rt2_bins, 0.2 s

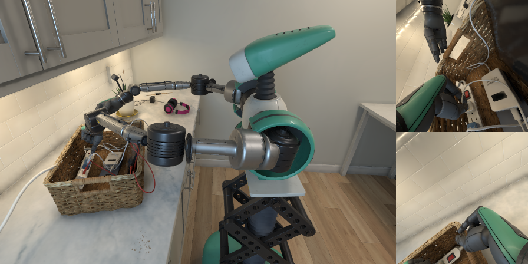R 734 -140 1076, 27 84 -46, 89 -41 -23, 0, tips 15 38 124, 16 57 126, 6 44 74, -10 40 66, -21 39 60. L 689 2 1004, 34 12 -93, -39 92 -2, 0, tips 15 -37 125, 17 -50 125, 6 -44 66, -10 -42 58, -21 -41 53. Base. Camera 214 735 1494, 6 -88 -47, -100 -7 1

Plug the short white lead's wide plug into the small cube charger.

0 128 128 134 128 128 128 254 128 128 128 128 128 128 128 128 128 128 128 128 128 128 128 124 126 134 128 128 128 255 128 127 127 129 129 127 128 128 128 128 128 127 128 128 128 128 128 128
